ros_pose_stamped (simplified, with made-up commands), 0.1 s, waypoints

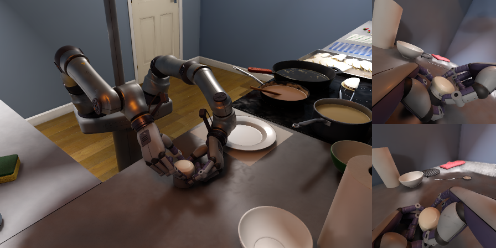R 767 -58 51, 29 57 -77, 86 -50 -5, 31, tips 16 15 137, 26 88 138, 6 36 98, -11 31 88. L 774 -41 19, 1 -89 -46, -99 5 -12, 27, tips 15 -16 137, 26 -87 138, 6 -31 84, -11 -28 73. Camera 1311 -328 564, -76 40 -52, 47 88 0
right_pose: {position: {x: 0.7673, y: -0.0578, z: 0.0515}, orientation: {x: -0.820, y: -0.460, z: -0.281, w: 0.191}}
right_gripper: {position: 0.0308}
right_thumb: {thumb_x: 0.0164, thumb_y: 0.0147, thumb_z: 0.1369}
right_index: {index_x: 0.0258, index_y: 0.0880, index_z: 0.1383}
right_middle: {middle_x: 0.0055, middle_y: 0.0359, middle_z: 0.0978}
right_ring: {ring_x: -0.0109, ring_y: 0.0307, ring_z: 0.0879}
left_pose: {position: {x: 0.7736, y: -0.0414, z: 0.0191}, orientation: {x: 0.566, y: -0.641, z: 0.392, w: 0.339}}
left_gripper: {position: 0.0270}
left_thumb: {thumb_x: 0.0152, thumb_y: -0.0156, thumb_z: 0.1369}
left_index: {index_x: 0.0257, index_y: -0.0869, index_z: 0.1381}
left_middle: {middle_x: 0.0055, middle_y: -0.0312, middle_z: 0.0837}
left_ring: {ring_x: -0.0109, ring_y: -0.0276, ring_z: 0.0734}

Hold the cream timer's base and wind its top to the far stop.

right_pose: {position: {x: 0.7666, y: -0.0581, z: 0.0516}, orientation: {x: -0.820, y: -0.460, z: -0.281, w: 0.191}}
right_gripper: {position: 0.0123}
right_thumb: {thumb_x: 0.0198, thumb_y: 0.0591, thumb_z: 0.1237}
right_index: {index_x: 0.0217, index_y: 0.0428, index_z: 0.1222}
right_middle: {middle_x: 0.0055, middle_y: 0.0324, middle_z: 0.0891}
right_ring: {ring_x: -0.0108, ring_y: 0.0282, ring_z: 0.0792}
left_pose: {position: {x: 0.7740, y: -0.0416, z: 0.0168}, orientation: {x: 0.565, y: -0.641, z: 0.393, w: 0.340}}
left_gripper: {position: 0.0120}
left_thumb: {thumb_x: 0.0194, thumb_y: -0.0475, thumb_z: 0.1299}
left_index: {index_x: 0.0227, index_y: -0.0519, index_z: 0.1281}
left_middle: {middle_x: 0.0055, middle_y: -0.0318, middle_z: 0.0787}
left_ring: {ring_x: -0.0109, ring_y: -0.0276, ring_z: 0.0704}
